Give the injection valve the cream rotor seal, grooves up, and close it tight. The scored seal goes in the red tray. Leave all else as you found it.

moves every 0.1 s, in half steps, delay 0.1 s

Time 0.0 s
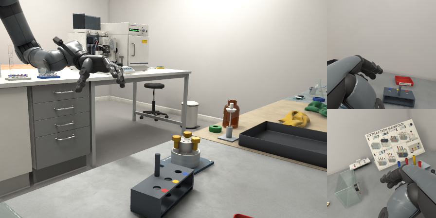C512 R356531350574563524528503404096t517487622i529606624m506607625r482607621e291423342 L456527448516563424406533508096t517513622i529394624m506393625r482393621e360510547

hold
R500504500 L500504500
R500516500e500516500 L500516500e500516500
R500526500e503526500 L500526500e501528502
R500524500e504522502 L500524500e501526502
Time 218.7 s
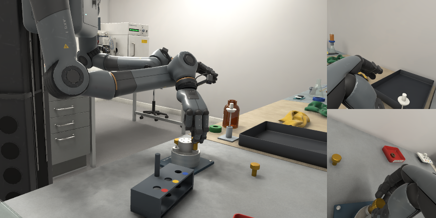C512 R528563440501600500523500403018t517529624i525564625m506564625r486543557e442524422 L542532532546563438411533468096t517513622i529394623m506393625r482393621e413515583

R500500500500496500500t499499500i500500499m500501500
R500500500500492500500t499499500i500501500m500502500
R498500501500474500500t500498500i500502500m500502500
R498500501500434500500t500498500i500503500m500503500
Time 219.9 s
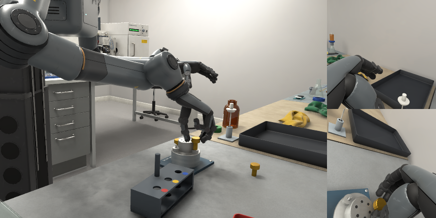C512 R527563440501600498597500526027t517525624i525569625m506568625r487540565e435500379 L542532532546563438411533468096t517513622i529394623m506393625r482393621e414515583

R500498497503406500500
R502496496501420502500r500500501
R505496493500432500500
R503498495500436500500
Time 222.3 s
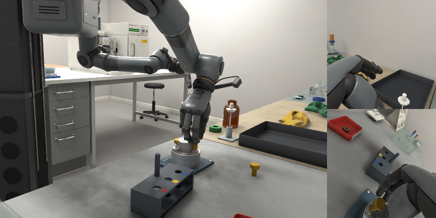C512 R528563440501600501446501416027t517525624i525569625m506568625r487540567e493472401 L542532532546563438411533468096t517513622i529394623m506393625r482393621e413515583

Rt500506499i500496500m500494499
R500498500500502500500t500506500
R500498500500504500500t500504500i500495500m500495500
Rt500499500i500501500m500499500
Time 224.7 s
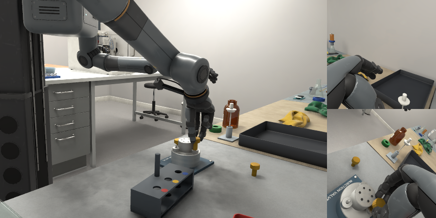C512 R527563440500600500551500586015t517531623i525563624m506563624r486543556e459468370 L542532533546563438411533468096t517513622i529394623m506393625r482393621e413515583

R501500504500564500500t504528489i499488496m500485493e427580505
R500500506499576498500t504530487i499486495m500484492
R501500504499594498500
R503500503500608497500t504529488i499487496m500484493
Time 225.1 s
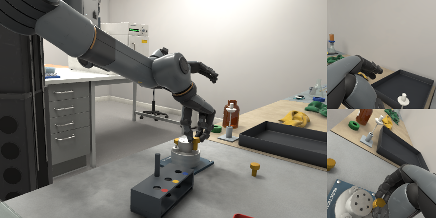C512 R527563440501600500588500548015t516531623i525562624m506563624r486543556e443485371 L542532532546563438411533468096t517513622i529394623m506393625r482393621e414515583

R504500502500612497500e455614586
R504498502500612500500
R503500500500612500500t504527489i499488496m500485493e506586608
R503500500498612501500t504526490i499489496m500486493
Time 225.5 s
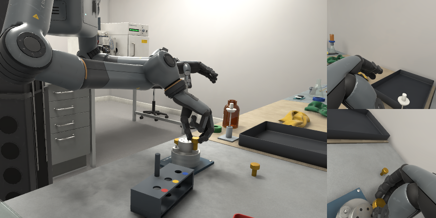C512 R527563440501600501594499467015t516531623i525562624m506563625r486543556e433509388 L542532532546563438411533468096t517513622i529394623m506393625r482393621e414515583

R503498500498612501500t504524491i499490496m500487494
R503498500498612501500t504523492i499491497e546542621
R503498500498612501500m500488495
R501498502500586503500t504525491i499490497m500487494e551510580
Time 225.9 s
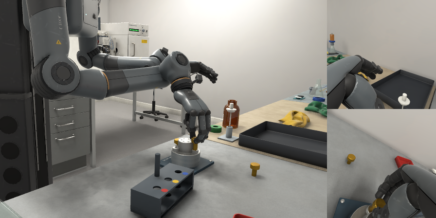C512 R528563440502600500538500408016t516530623i525562624m506563624r486543556e439522413 L542532533546563438411533468096t517513622i529394623m506393625r482393621e413515583

R500498503500542503500
hold
R498498501
Rt503518494i499493498m500490496
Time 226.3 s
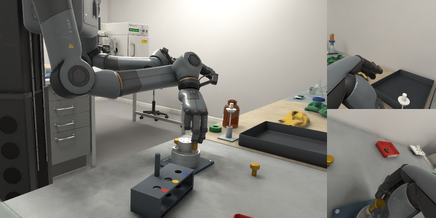C512 R528563440501600500510500400015t517531623i525563624m506563624r486543556e445523423 L542532532546563438411533468096t517513622i529394623m506393625r482393621e413515583

Rt501509498i500496499m500495498
R500498500500498500500t499500500i500499500m500499500
R500500500500486500500t500499500i500501500m500501500
R498500501500466500500t500499500i500502500m500502500
R498500501500440500500t500499500i500502500m500502500
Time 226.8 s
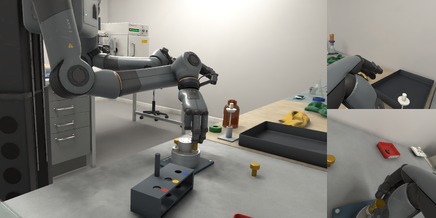C512 R528563439501600500514500401019t517528624i525564625m506564625r486543556e445523422 L542532532546563438411533468096t517513622i529394623m506393625r482393621e414515583

R498500501500412500500t500498500i500503500m500502500e465478404
R497500500500396500500t500496500i500503500m500503500
R497500500500390500500t500497500i500502500
R497500500500414500500r500499503e477450409
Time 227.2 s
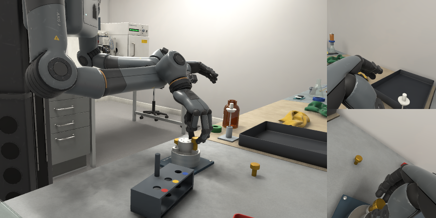C512 R528563440501600499568499427024t517526624i525567625m506567625r486543556e438519404 L542532532546563438411533468096t517513622i529394623m506393625r482393621e414515583

R497500500500458500500r500499505
Ri500501500r500499505
Rr500499505
Rr500499505
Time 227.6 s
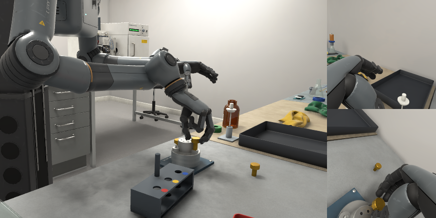C512 R527563440501600499591499459027t517525624i525568625m506569625r487542560e435512392 L542532532546563438411533468096t517513622i529394623m506393625r482393621e414515583

R500500500t500505500i500495500m500494500r500498505
R500500500500502500500
R500500500500504500500t500505500i500495500m500494500
Rt500501500i500499500m500498499
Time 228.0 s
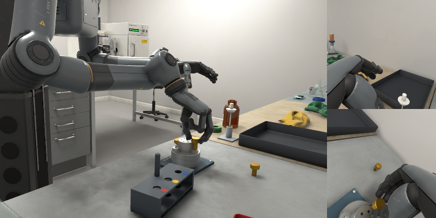C512 R527563440501600499591499458021t517528624i525565625m506565625r487540566e435512392 L542532532546563438411533468096t517513622i529394623m506393625r482393621e413515583

R500500500500514500500t502521493i499490497m500489495r500500499
R500500500500532500500t505539481i498480492m500480489r500500497
R503500500500558500500t507546474i498476489m500476487
R503498500500586500500t507541478i498479491m500478489r500500497e529540589
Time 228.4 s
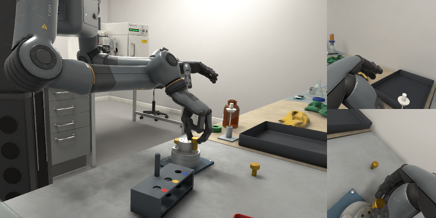C512 R527563440501600500585499447016t516531623i525563624m506564625r487540565e436515396 L542532532546563438411533468096t517513622i529394623m506393625r482393621e413515583

R503498497500604500500m500477489r500500497
R500498494500610500500t513538481i499483493m500478490r500500497
R495498497500586500500t517533485i499489495m500481491r500500497
R493496498498542501500t519527490i499494498m500484493r500500497e521504540
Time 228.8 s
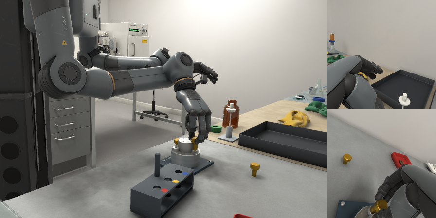C512 R529563440501600500529500404012t505532622i524558623m506565625r487540562e443523418 L542532533546563438411533468096t517513622i529394623m506393625r482393621e413515583

Rt520519494i500496499m500487495
Rt518513497i500498499m500490496r500501497
R494498500500502500500t510510498i500499500m500491497
Rt501509497i500498499m500488495
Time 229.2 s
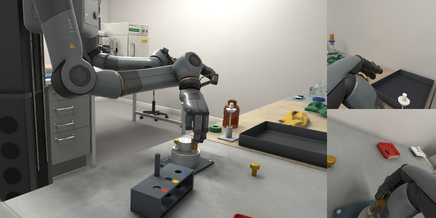C512 R529563440501600500511500401013t521533623i525560624m506565625r487540558e446523423 L542532532546563438411533468096t517513622i529394623m506393625r482393621e413515583

Rt498514495i499494498m500485493r500502500
Rt499508498i500496499m500492497r500501500
R493498501501498502500t500501500i500501500m500501500r500499500
R493498501501496502500t500499500r500499500
Rt500498500i500502500m500502500
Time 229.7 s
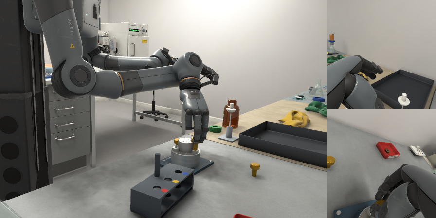C512 R529563440501600500510500400013t523533623i525560624m506566625r487542557e446523424 L542532532546563438411533468096t517513622i529394623m506393625r482393621e414515583

R494500500t500498500i500502500m500502500
Rt500498500i500502500m500503500
R497496500500492500500t497492500i501507500m500505499r500499504
R498488501500478500500t494490500i501508500r500499505
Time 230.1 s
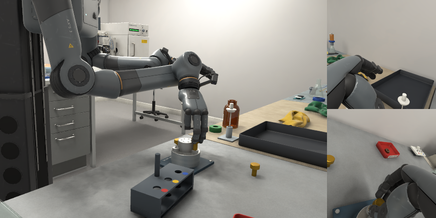C512 R528563440501600500511500401019t524531623i525564624m506568626r487541557e445523423 L542532532546563438411533468096t517513622i529394623m506393625r482393621e414515583

R503476500500460500500t494491500i501507500m500502499r500499506
R507462496500440500500t496496501i500503501r500500506
R523464493500424500500t498500500e492476417
R551482488500412500500t499501500i500499500e505464408
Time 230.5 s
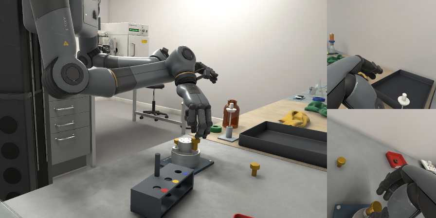C512 R528558440501600500539500408034t518521623i526572624m506572624r487540564e443522415 L542532532546563438411533468096t517513622i529394623m506393625r482393621e414515583

R568498484500406500500r500500501e511454409
R574504481500404500500r500500501e516448415
R577504482500402500500e524442421
R575504480502402499500e535434430
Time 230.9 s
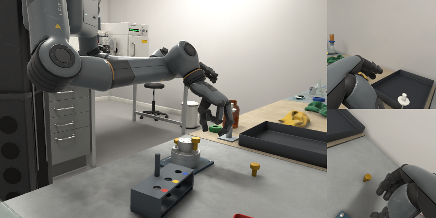C512 R541556437500600499589499454033t517522623i526571624m506572624r487540566e445513396 L542532532546563438411533468096t517513622i529394623m506393625r482393621e414515583

R575504480503404500500
R572504480503408500500
R568506481502416499500
R562510480502424499500
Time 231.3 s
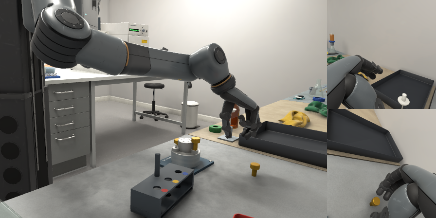C512 R557557433500600499597501525033t517522623i526571624m506572624r487540567e456498383 L542532532546563438411533468096t517513622i529394623m506393625r482393621e413515583

R548518485502442499500
R530530492503468497500
R513540497502486499500
R504538499500494500500
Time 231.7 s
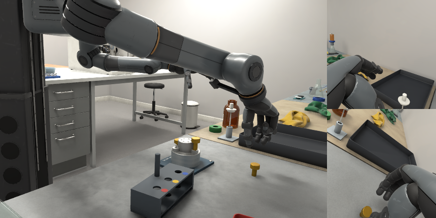C512 R567562430501600500578499563033t517522623i526571624m506572624r487540567e469489385 L542532532546563438411533468096t517513622i529394623m506393625r482393621e413515583

R502526499
R500512500
hold
hold
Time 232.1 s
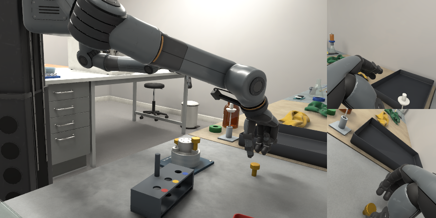C512 R568568430501600500576499565033t517522623i526571624m506572624r487540567e470491387 L542532532546563438411533468096t517513622i529394623m506393625r482393621e413515583

hold
hold
R500520500
R502540499
R501542502
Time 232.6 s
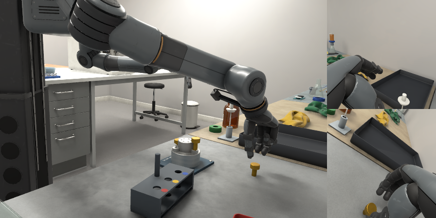C512 R568569430501600500576499565033t517522623i526571624m506572624r487540567e470492388 L542532532546563438411533468096t517513622i529394623m506393625r482393621e413515583

R501534502
R500520500
hold
hold
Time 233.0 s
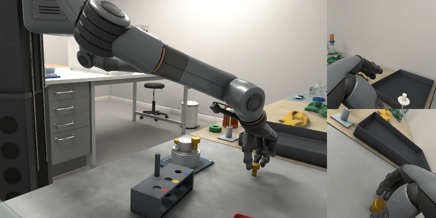C512 R568577430501600500576499565033t517522623i526571624m506572624r487540567e471494392 L542532532546563438411533468096t517513622i529394623m506393625r482393621e413515583

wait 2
Rt500502500i500498500m500498500
Rt500504500i500496500m500495500
hold
Rt500503500i500496500m500495500
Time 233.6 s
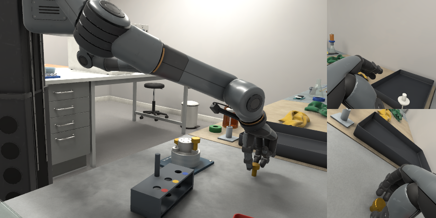C512 R568577430501600500576499565028t517524623i526569624m506569624r487540567e471494392 L542532532546563438411533468096t517513622i529394623m506393625r482393621e413515583

Rt500503500i500496500m500496500
hold
Rt500503500
Rt501513497i500494499m500493498r500500499
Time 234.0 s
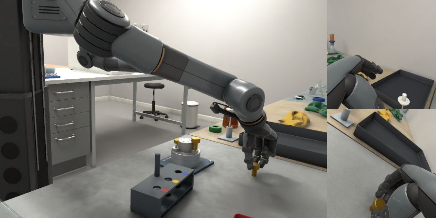C512 R568577430501600500576499565021t517527623i525565624m506565625r487540567e471494392 L542532532546563438411533468096t517513622i529394623m506393625r482393621e413515583

Rt503531488i499485495m500485493r500500497
Rt506542478i498478491m500478489
R500496500501498502500t504535483i499482492m500482490r500500497
R500476500501480502500t503529488i499483494m500483493r500500497
